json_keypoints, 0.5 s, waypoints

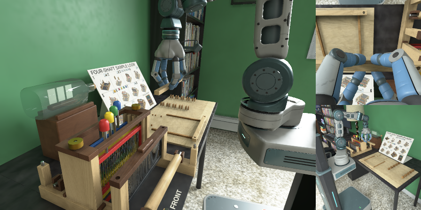R 449 24 237, 0 -1 -100, 81 59 -1, 23, tips 0 -20 155, 20 0 156, 0 22 156, -21 0 156. Base. Camera 328 679 388, 23 -92 -33, -97 -25 2
{"arm": {"points": [448.9, 24.9, 357.1, 431.1, 11.5, 237.2, 466.1, 36.8, 237.0], "thumb": [0.0, -20.0, 155.2], "index": [19.7, 0.0, 156.0], "middle": [0.0, 22.1, 156.3], "ring": [-21.5, 0.0, 156.3]}, "base": [0.0, 0.0, 0.000]}

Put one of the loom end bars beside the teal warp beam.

{"arm": {"points": [577.0, 179.6, 364.2, 565.7, 171.1, 244.2, 588.6, 187.8, 244.3], "thumb": [0.0, 9.4, 135.7], "index": [-24.4, 0.0, 119.0], "middle": [0.0, -23.8, 119.0], "ring": [23.6, 0.0, 119.1]}}
